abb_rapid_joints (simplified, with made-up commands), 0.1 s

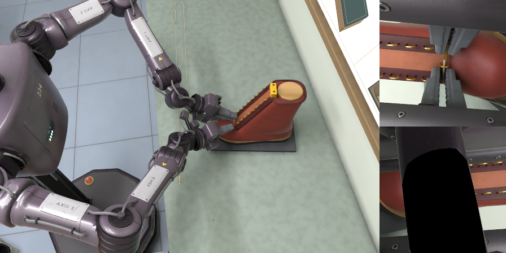R joints 83 21 -117 90 4 -37 27, 633 78 106, 78 48 -41, 49 -4 87, 2. L joints 89 40 -121 101 -6 -48 26, 649 127 100, 87 -9 -49, -49 4 -87, 7. Torso joints 712. Base. Camera 565 -500 1103, -5 51 -86, 100 -3 -8
T_ROB_R: MoveAbsJ [83.2,20.9,-117.5,90.1,4.4,-36.8,27.4], v10, fine, tool0;
T_ROB_R: g_MoveTo 2.2;
T_ROB_L: MoveAbsJ [89.1,40.4,-121.4,101.0,-5.8,-48.5,26.2], v10, fine, tool0;
T_ROB_L: g_MoveTo 7.3;
Set_torso [712.4];
Set_base [0.0,0.0,0.0];

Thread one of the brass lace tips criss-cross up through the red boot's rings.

T_ROB_R: MoveAbsJ [83.5,21.8,-117.0,91.9,3.2,-39.3,27.7], v80, fine, tool0;
T_ROB_R: g_MoveTo 0.0;
T_ROB_L: MoveAbsJ [89.1,40.4,-121.4,101.0,-5.8,-48.5,26.1], v10, fine, tool0;
T_ROB_L: g_MoveTo 8.7;
Set_base [0.1,0.0,0.0];
